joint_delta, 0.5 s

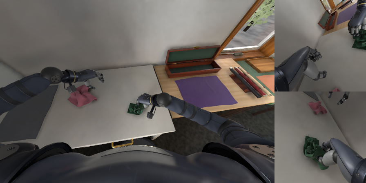R joints 26 37 -60 122 34 -61 13, 384 -35 840, 2 2 -100, 57 82 3, 9, tips 16 39 124, 21 64 125, 4 62 126, -13 58 122, -28 60 109. L joints 36 76 -47 120 80 -40 -7, 474 249 977, 13 -12 -98, -70 69 -18, 50, tips 15 -14 124, 21 -79 125, 4 -79 125, -12 -79 122, -28 -82 109. Torso joints 739. Base. Head 0 57. Camera 120 0 1437, 54 0 -84, 0 -100 0

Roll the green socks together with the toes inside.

R414735542600571632462491t501514495i499491498m501495498r500498500l501499500 L500500500500499500500499t500500500i499500500m500500500r500500500l500500500 B500500500
